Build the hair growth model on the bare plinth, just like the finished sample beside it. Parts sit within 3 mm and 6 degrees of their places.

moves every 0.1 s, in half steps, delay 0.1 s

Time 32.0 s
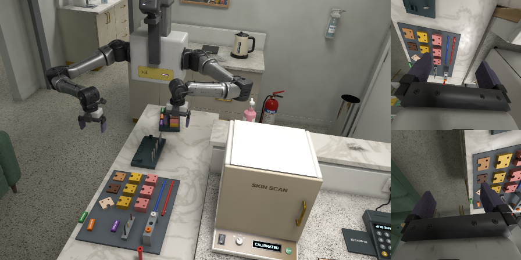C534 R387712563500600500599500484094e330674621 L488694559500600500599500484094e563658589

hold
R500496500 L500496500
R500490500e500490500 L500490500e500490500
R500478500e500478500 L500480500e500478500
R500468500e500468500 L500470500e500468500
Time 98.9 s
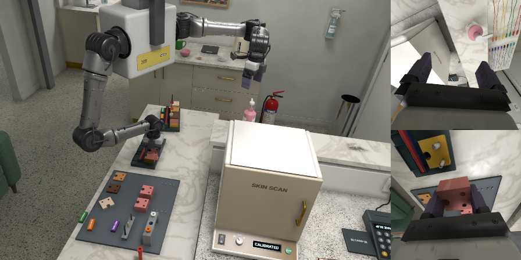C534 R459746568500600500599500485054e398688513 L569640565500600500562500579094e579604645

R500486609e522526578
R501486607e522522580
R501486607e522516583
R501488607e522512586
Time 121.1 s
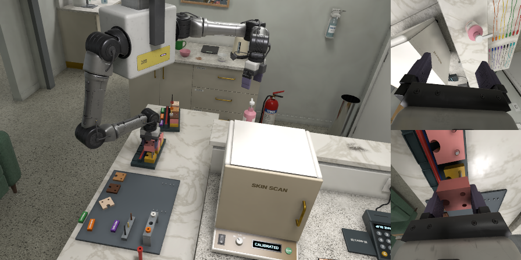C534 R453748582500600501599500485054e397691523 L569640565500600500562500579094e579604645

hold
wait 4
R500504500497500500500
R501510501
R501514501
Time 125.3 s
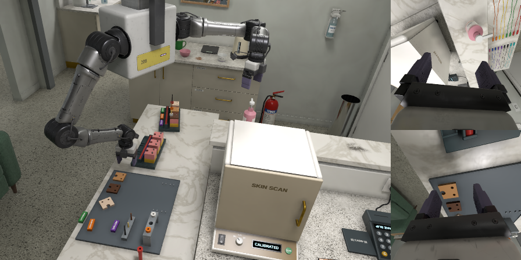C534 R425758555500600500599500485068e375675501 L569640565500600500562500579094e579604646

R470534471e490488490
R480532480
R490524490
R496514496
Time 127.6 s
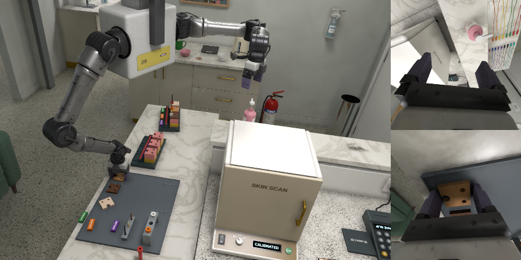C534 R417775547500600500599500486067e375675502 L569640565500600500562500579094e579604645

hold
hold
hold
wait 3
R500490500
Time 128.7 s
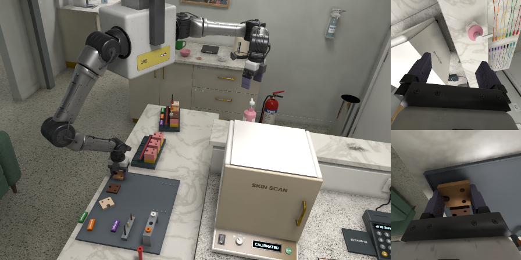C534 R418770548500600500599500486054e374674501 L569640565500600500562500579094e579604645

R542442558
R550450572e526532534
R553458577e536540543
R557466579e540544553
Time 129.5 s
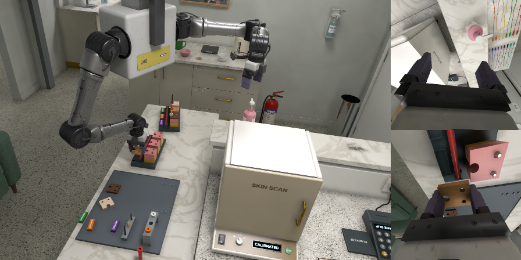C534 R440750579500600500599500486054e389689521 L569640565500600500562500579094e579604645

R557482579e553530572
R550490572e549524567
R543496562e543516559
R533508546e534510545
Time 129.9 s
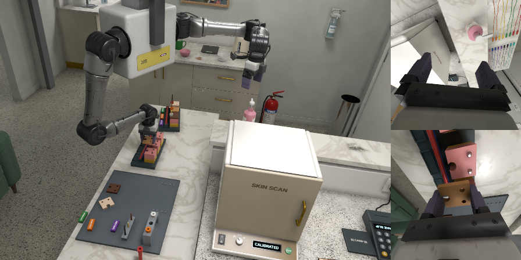C534 R451747594500600499599500485054e397694533 L569640565500600500562500579094e579604645

R522518532e526506531
R510520515
R504516504
hold
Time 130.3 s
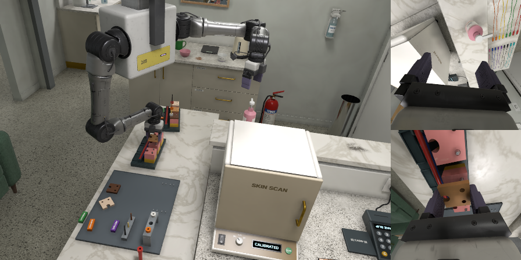C534 R456750602500600499599500485054e403695541 L569640565500600500562500579094e579604645

R500502500
hold
hold
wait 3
R500506500501500501500
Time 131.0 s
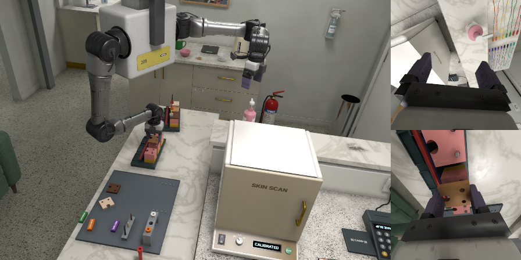C534 R456751602500600500599500485054e403695541 L569640565500600500562500579094e579604646

R500512500
R500516500
R500516500
R500516500
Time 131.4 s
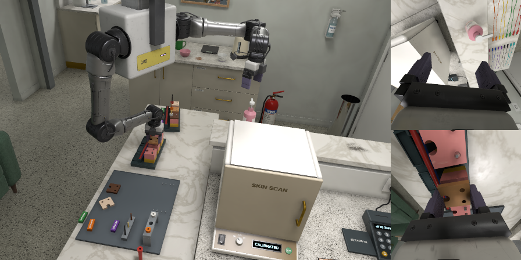C534 R456754602499600500599501485054e403695541 L569640565500600500562500579094e579604646

R500514500
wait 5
R500502500500500500510
R500502500500500500509
hold
hold
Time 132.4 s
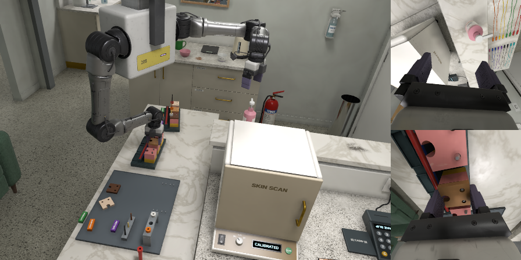C534 R456756602500600500599500485054e403695541 L569640565500600500562500579094e579604645

hold
hold
hold
hold
R500490500
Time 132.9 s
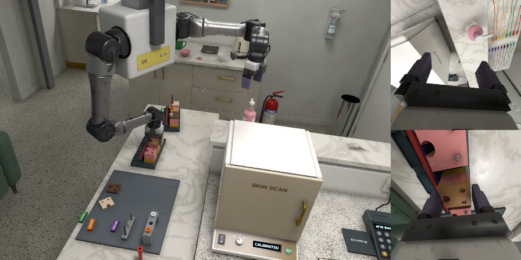C534 R456756602500600500599500485063e403695541 L569640565500600500562500579094e579604645

R499478499
R490468485
R481462465e480494461
R467474437e467488437
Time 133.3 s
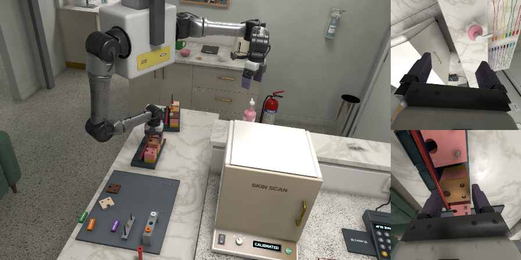C534 R456752601500600500599500485063e402695540 L569640565500600500562500579094e579604646

R455492417e452480423
R447506409e445472419
R448514407500498500505e447466420
R451518407e450462423
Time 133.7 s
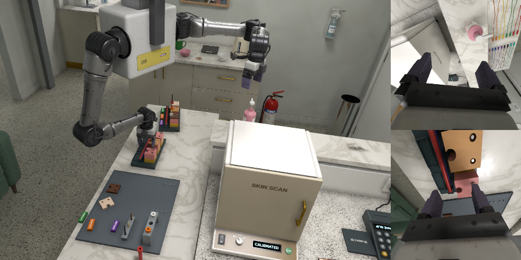C534 R445749581500600500599500485063e389689520 L569640565500600500562500579094e579604646

R448518407e452456426
R448518407e453452428
R449518409e457450433
R448520410e461448437
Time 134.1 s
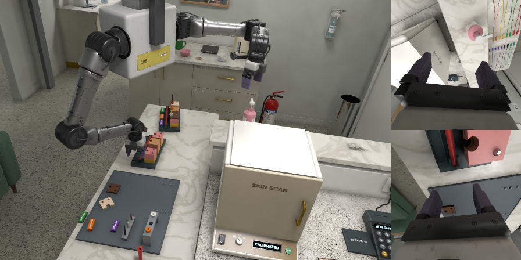C534 R435753563499600500599501486068e381681507 L569640565500600500562500579094e579604646

R447520409e464444442
R449520409499500499500e467446448
R452524411e473450456
R458528423e480458466
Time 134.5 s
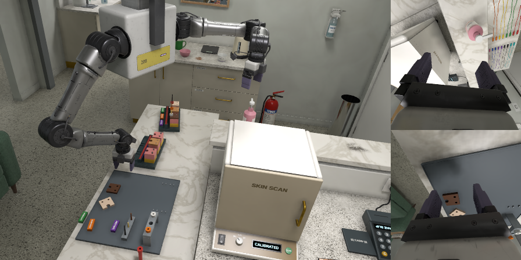C534 R424757543500600500599500486068e373669494 L569640565500600500562500579094e579604646

R464530434e487470476
R473532451e494484486
R480530466
R488524483
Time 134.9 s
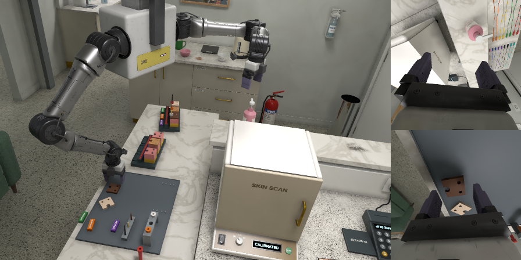C534 R416764528500600500599500485068e370662489 L569640565500600500562500579094e579604646

R496518493
hold
hold
hold
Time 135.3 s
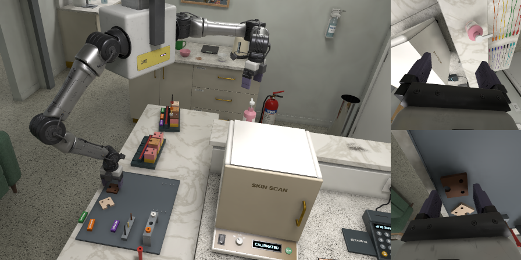C534 R414768526500600500599500486068e371663489 L569640565500600500562500579094e579604646

hold
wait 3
R500508500
R499518501
R500526503
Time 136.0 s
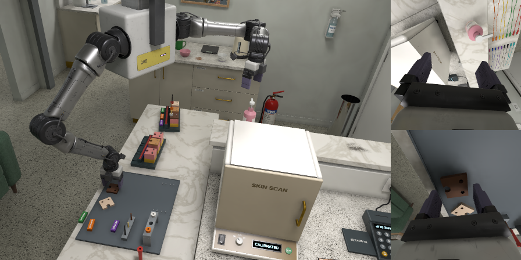C534 R414768526500600500599500486068e371663489 L569640565500600500562500579094e579604645

R500530503
R500524500
R500514500
R500506500
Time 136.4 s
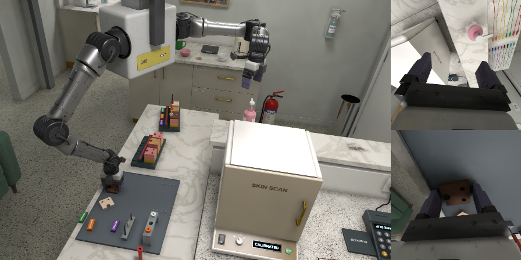C534 R414774526500600500599500486068e372667492 L569640565500600500562500579094e579604645

R500502500
hold
R500500500500502500478
R500500500
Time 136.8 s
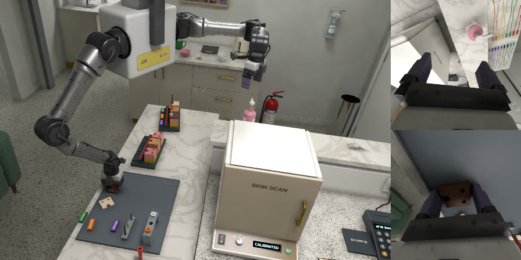C534 R414775526500600500599500485068e372667492 L569640565500600500562500579094e579604645

hold
hold
hold
hold
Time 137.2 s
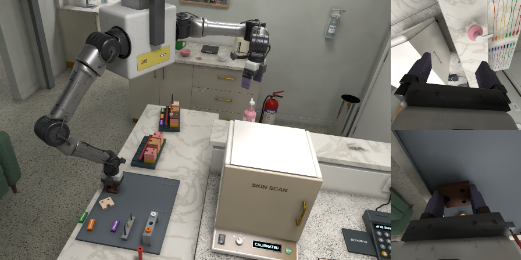C534 R414775526500600500599500485054e372667493 L569640565500600500562500579094e579604645

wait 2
R500490500
R501480501
R509466511
R519456527e501494493
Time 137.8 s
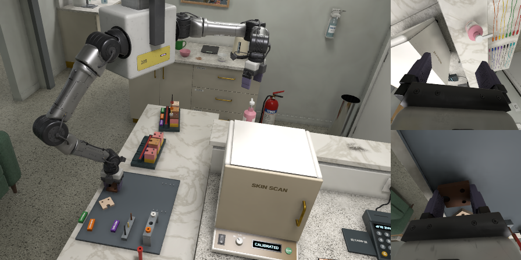C534 R415770527500600500599500485054e371665491 L569640565500600500562500579094e579604645

R534452548
R547452563
R552458576501500501500
R553462577e529540531
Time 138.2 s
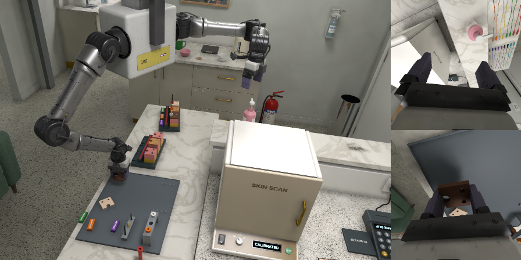C534 R423761538500600500599500485054e372667493 L569640565500600500562500579094e579604645

R556466577e536544535
R557468579e539546543
R556468580e542548549
R556468580e543546553
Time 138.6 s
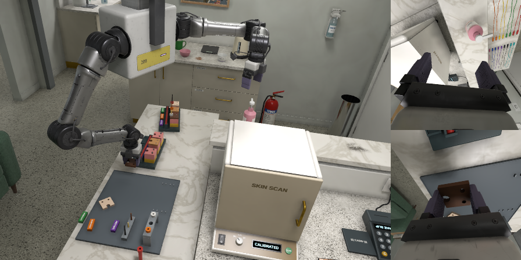C534 R435754556500600500599501485054e380677501 L569640565500600500562500579094e579604645

R555472579e547546557
R553476577e549542559
R549484570e547536557
R542492560501500501500
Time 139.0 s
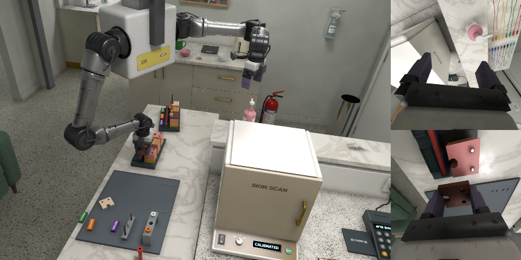C534 R448748575500600500599500485054e392688516 L569640565500600500562500579094e579604645

R532506545
R523516531
R512518517
R503514506
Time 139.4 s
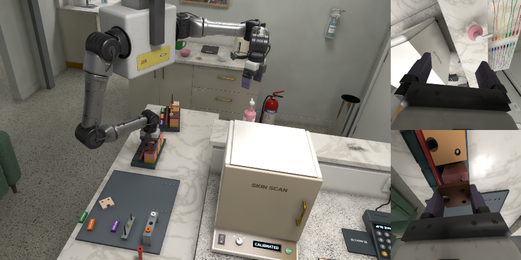C534 R453750582499600501599501485054e397691523 L569640565500600500562500579094e579604645

R499508499
hold
hold
R500500500
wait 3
R501506501499500499500
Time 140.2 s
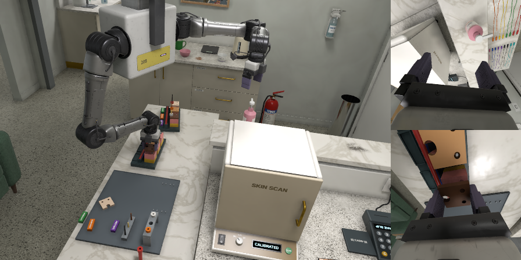C534 R453751582499600501599501485054e397692524 L569640565500600500562500579094e579604646

R501512501
R500516503
R500518500
R500516500e506500497
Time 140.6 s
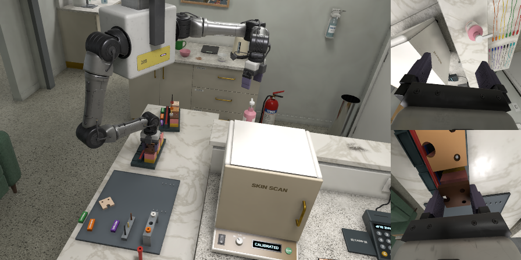C534 R453753582499600500599501485054e398692525 L569640565500600500562500579094e579604646

R500512500
R501506499
hold
hold
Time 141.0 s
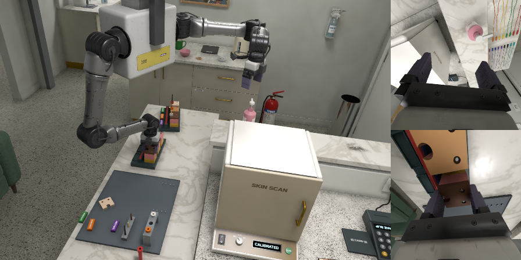C534 R453756582500600500599500485054e398692525 L569640565500600500562500579094e579604645

hold
hold
R500502500500500500510
R500502500500500500508
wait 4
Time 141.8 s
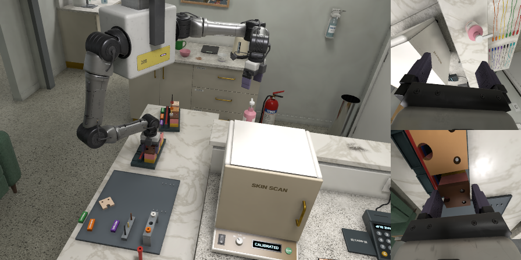C534 R453756582500600500599500485062e398692525 L569640565500600500562500579094e579604646

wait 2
R500490500
R499478499500498500500
R494470492500490500500
R490468482500482500500
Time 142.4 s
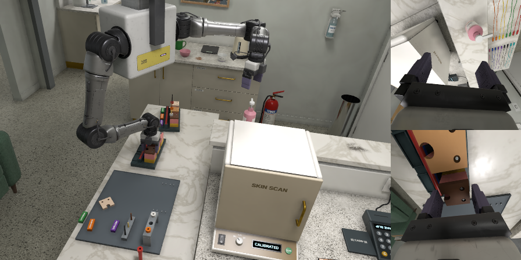C534 R453754582500600500599500486062e398692524 L569640565500600500562500579094e579604646

R484476468500474500500
R478486456500466500500e498480442
R475494454500462500500e499478438
R475498451500462500506e497476441
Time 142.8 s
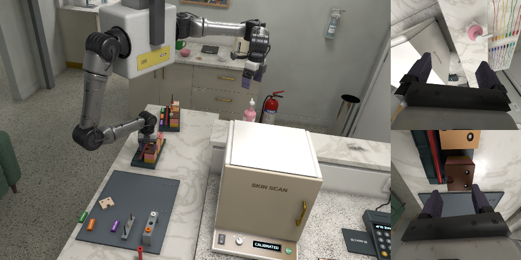C534 R450748576500600500600500505062e397689515 L569640565500600500562500579094e579604646

R474502452500462500500e495474445
R474506452500462500500e497472446
R475508454500462500500
R474508452500462500500
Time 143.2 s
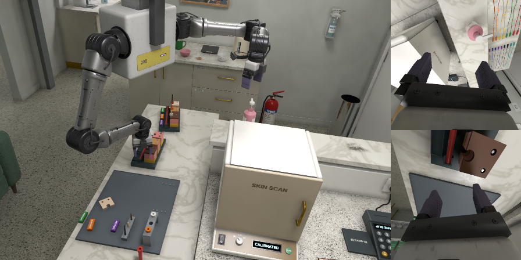C534 R444749564500600500593500537068e395681500 L569640565500600500562500579094e579604646

R474508452500462500500
R475508451499462501500
R477508452499462501500
R477508452500462500500e500466458
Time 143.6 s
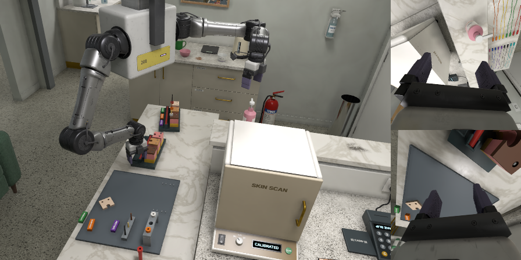C534 R439750554500600500580500560068e394676492 L569640565500600500562500579094e579604646

R475508454500464500500e498464459
R475510454500464500500e495466465
R474510452500462500500
R474508452500462500500
